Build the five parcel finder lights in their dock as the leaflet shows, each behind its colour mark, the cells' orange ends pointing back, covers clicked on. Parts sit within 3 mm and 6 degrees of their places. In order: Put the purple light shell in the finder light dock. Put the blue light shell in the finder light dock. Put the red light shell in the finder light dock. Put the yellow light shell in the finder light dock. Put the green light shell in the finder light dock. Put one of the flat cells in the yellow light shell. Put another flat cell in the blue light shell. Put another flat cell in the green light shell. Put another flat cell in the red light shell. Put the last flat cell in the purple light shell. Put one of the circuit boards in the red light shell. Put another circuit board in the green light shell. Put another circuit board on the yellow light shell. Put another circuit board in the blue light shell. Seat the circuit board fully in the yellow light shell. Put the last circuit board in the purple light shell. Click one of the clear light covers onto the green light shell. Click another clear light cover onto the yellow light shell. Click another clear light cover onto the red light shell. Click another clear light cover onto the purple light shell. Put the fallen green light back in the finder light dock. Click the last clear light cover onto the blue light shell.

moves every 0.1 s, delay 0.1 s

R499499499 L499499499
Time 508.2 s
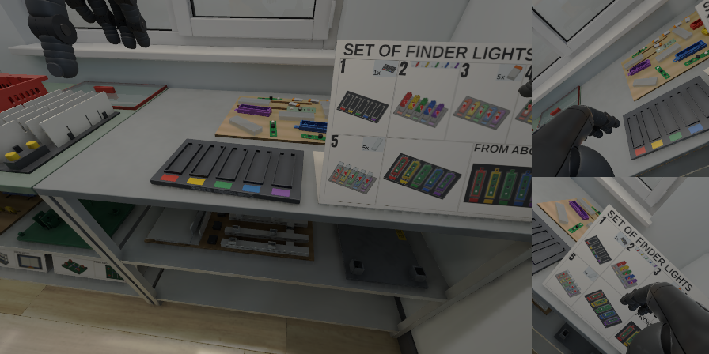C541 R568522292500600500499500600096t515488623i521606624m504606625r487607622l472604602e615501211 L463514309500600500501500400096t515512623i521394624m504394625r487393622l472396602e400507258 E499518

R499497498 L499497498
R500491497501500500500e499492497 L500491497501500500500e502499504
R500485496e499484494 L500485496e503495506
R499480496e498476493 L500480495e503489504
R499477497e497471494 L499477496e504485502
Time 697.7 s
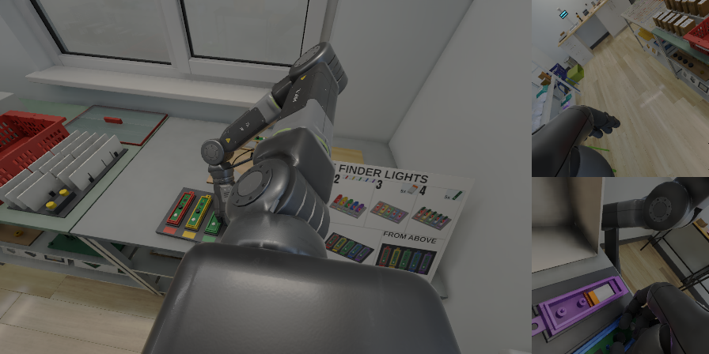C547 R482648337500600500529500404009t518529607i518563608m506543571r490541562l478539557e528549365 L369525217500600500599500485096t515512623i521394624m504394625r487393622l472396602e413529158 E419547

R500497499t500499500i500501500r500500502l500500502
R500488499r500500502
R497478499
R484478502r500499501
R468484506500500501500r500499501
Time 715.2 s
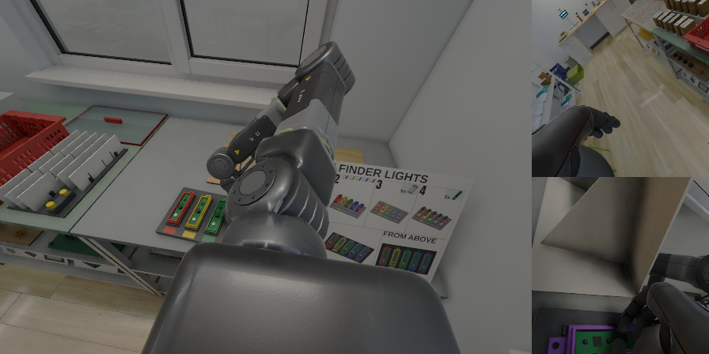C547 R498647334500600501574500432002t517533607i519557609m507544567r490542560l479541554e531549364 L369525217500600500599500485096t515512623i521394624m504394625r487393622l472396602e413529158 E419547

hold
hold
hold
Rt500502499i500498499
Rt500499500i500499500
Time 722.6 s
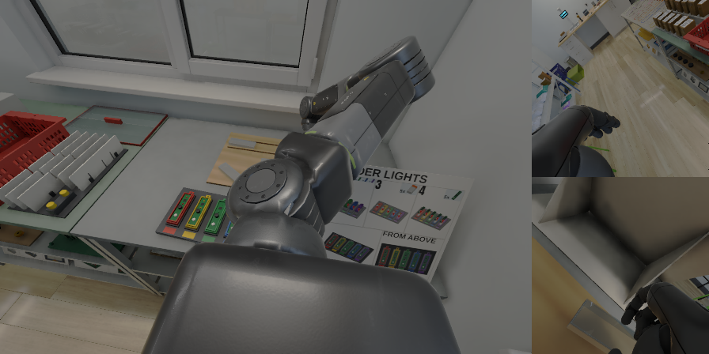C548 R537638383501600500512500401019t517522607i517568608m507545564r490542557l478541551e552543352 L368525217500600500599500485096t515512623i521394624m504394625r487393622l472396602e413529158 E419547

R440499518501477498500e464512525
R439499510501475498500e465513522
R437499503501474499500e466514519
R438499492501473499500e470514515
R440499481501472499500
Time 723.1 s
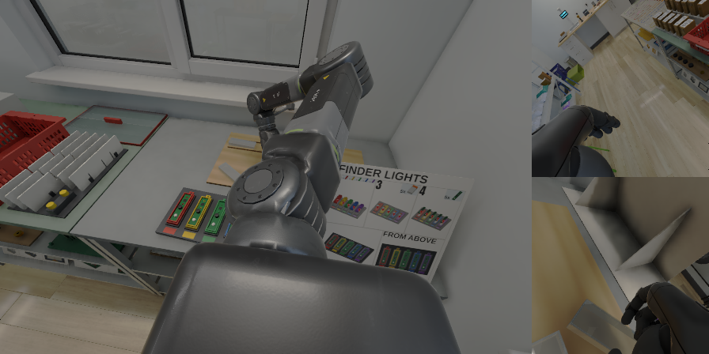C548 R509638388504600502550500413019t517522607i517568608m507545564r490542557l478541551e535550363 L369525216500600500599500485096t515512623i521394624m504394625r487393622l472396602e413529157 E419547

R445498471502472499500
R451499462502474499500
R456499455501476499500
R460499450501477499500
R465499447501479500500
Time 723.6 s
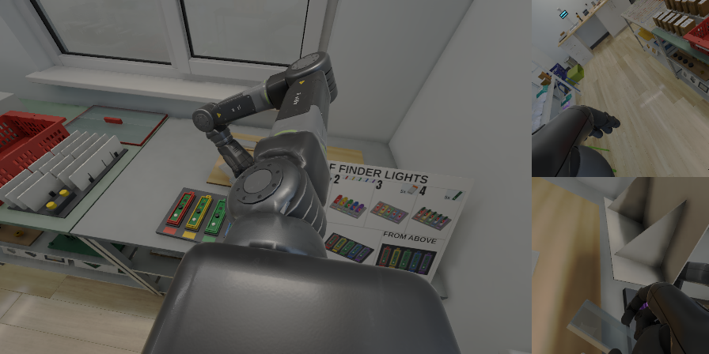C547 R482638371504600506584500446019t517522607i517568608m507545564r490542557l478541551e522556367 L368525216500600500599500485096t515512623i521394624m504394625r487393622l472396602e413529158 E419547

R470499445501480500500
R475499446501483500500
R480500451501486500500
R486505462500489500500
R493511478
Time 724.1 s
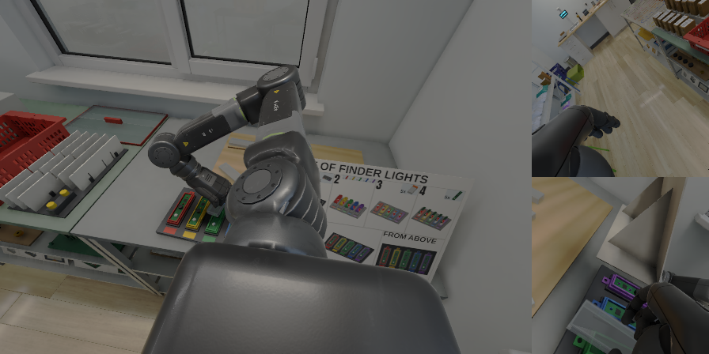C547 R469638345502600509597501474019t517522607i517568608m507545564r490542557l478541551e507564369 L369525217500600500599500485096t515512623i521394624m504394625r487393622l472396602e414529158 E419547

R498512491500498499500
R500507497
hold
R500498499499500501500
hold
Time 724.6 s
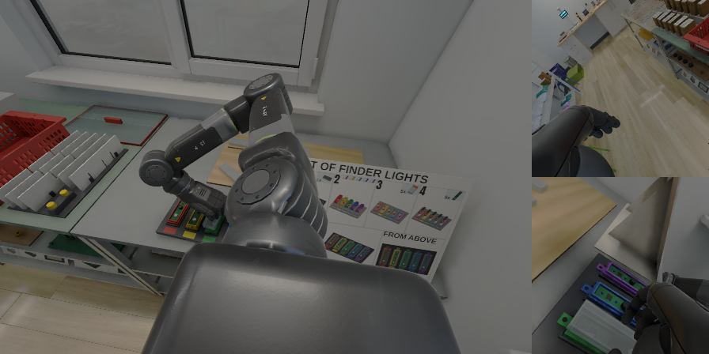C547 R467642341502600509598500478020t517522607i517568608m507545564r490542557l478541551e504566369 L369525217500600500599500485096t515512623i521394624m504394625r487393622l472396602e414529158 E419547

R501499499500500500500
hold
R501500499500498500500
R501501498500496500500
R501504498
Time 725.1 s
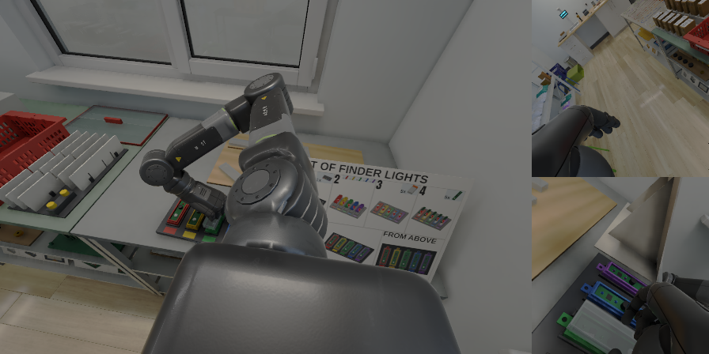C547 R468642341502600509598500480020t517522607i517568608m507545564r490542557l478541551e504566369 L369525217500600500599500485096t515512623i521394624m504394625r487393622l472396602e414529158 E419547

R501505499501499499500
R500505499
R500505499
R500503499t499509496m500500499r500501499
R500501499
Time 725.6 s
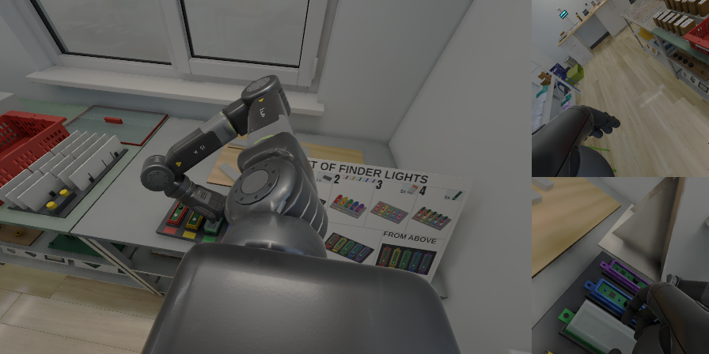C547 R468646341503599510598499481020t517522607i517568608m507545564r490543556l478541551e502567369 L369525217500600500599500485096t515512623i521394624m504394625r487393622l472396602e414529158 E419547

R500500499
hold
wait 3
R501499499
hold
hold
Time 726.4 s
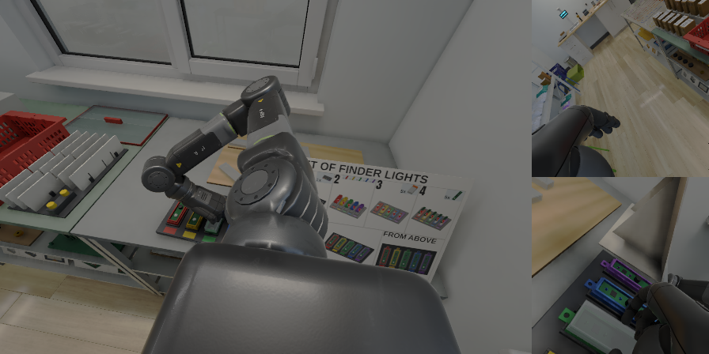C547 R468646341502600510598499481019t517523607i517569609m507545563r490543556l478541551e502568369 L369525217500600500599500485096t515512623i521394624m504394625r487393622l472396602e414529158 E419547

R501501499t500510495
R501504499t500511495i502488495
R501506499
R501508499
R501509499
R501510499t500510497
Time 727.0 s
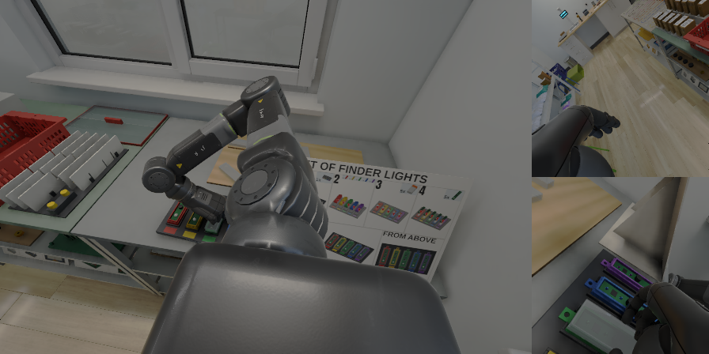C547 R467647341502599510598500481020t517523606i517569607m507545563r490543556l478541551e502568369 L369525217500600500599500485096t515512623i521394624m504394625r487393622l472396602e413529158 E419547

hold
hold
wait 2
R502504499
R502500499
R501497499
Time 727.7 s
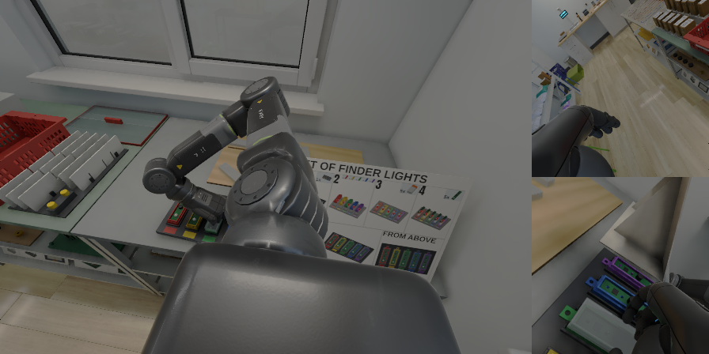C547 R468647341502600510598500482020t518523606i517569608m507545563r490543556l478541551e502568369 L369525217500600500599500485096t515512623i521394624m504394625r487393622l472396602e414529158 E419547

R501495499
R501493499500500500500
R501493499
hold
hold
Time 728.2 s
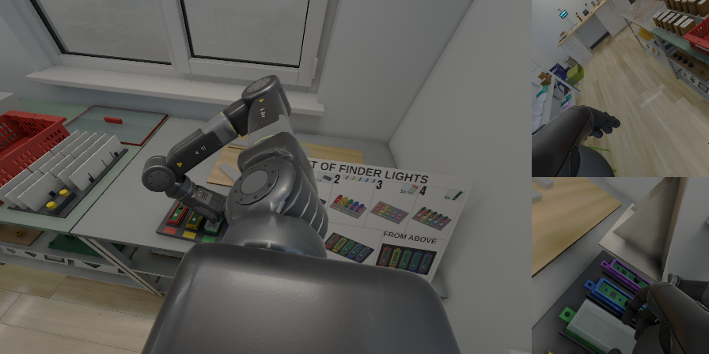C547 R468645341502600509598500481020t517522607i517568608m507545563r490543556l478541551e503567369 L369525217500600500599500485096t515512623i521394624m504394625r487393622l472396602e414529158 E419547

hold
R500501499
R500503499t500508497i501491496
Rt500503499i500497499
Rt500499500i500501500
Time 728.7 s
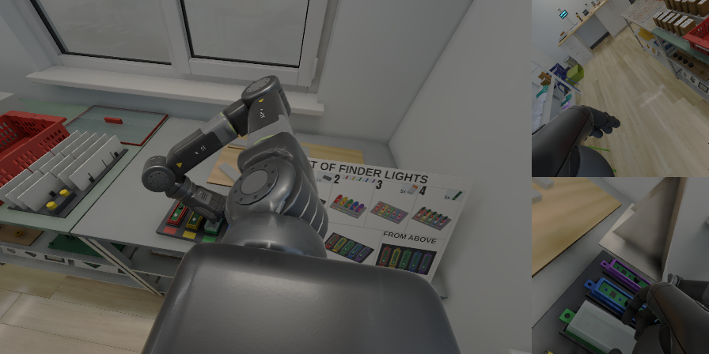C547 R468646341502600510598500481020t517522607i517569608m507545563r490543556l478541551e502567369 L369525217500600500599500485096t515512623i521394624m504394625r487393622l472396602e414529158 E419547

Rt500498500
Rt500497500i500502500
Rt500497500i500503500
Rt498495500i499507500m500500502r500499501l500499501
Rt499497500i499505500m500499506r500499502l500499504
Rt499500500m500498507r500498506l500499503
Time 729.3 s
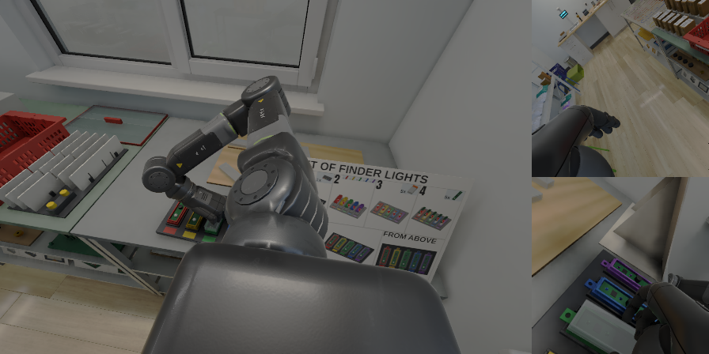C547 R468646341502600509598500481028t516517607i516575608m507545564r490542556l478541552e502568369 L369525217500600500599500485096t515512623i521394624m504394625r487393622l472396602e414529158 E419547

Ri500500499m500499507r500499504l501499505
R501497499t500501499m500500505r500499507l501499504
R501485500m500500504l501499504
R503474503500503500500r500499503
R514476519499514500500r500500502
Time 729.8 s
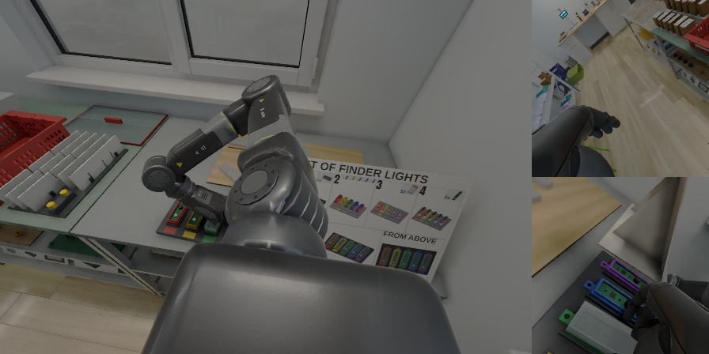C547 R468643341502600509598500481027t516518606i516575607m507543573r490541565l479539558e505566369 L369525217500600500599500485096t515512623i521394624m504394625r487393622l472396602e414529158 E419547

R527487537498526501500r500500501l500500501
R537495549498534501500
R540498554498537501500e549475491
R540499554499538501500e540483490
R539499554499538502500
